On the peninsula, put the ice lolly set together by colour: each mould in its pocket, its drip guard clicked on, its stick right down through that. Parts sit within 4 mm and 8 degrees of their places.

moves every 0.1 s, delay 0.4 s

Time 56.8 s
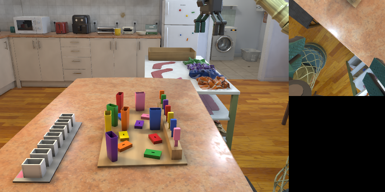C519 R567524525500600499459500591112e629455628

hold
B500500504
B500500514
R500500499 B500500527
R500500497 B500500540
B500500551
R501500497 B500500560
B500500567
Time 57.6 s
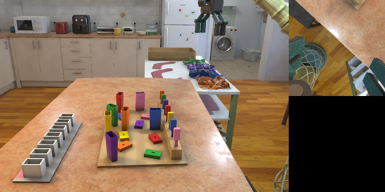C519 R567524520500600499456501590112e627455625

B500500571
B500500573
R501499499 B500500573
B500500569
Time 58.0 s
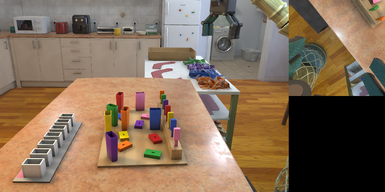C519 R571524489500600499442501582112e614455605

B500500561
B500500553
R500500502 B500500542
B500500530
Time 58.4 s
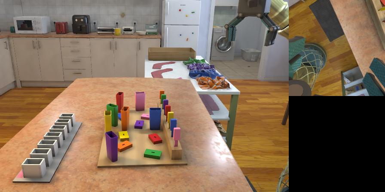C519 R584524449500600500425501567112e600455573

B500500517
R499499502 B502500505
B508500496
B517500490
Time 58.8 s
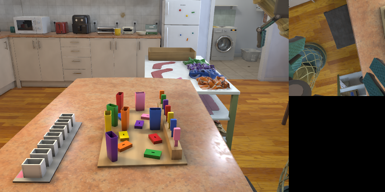C519 R598524425500600500416500555112e595455547

B527500486
B536499482
B544499477
R500500501 B551499475
